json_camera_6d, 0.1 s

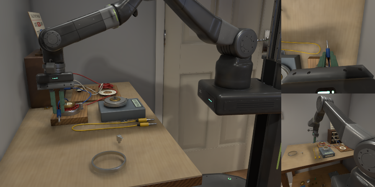R -272 53 807, 4 98 18, -95 9 -30, 13. Base. Camera 363, -1 -95 -30
{"arm": {"position": [-0.272, 0.053, 0.807], "rotation": [0.311, 0.162, -0.936, -0.950, 0.094, -0.299], "gripper": 0.013}, "base": [0.000, 0.000, 0.000]}

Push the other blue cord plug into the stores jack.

{"arm": {"position": [-0.268, -0.001, 0.806], "rotation": [0.200, 0.146, -0.969, -0.979, 0.069, -0.192], "gripper": 0.000}, "base": [0.000, 0.000, 0.000]}
